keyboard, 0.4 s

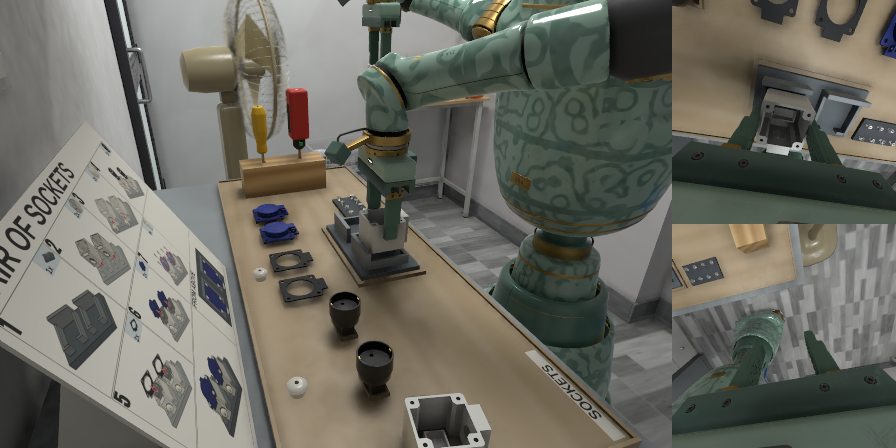R 100 115 1090, 0 100 0, -31 0 95, 54. L 68 309 628, -2 100 5, -31 -5 95, 57. Base. Camera 1236, -1 44 90, 100 2 0

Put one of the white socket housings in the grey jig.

L> a3 f10 s3 i2 j1 x9
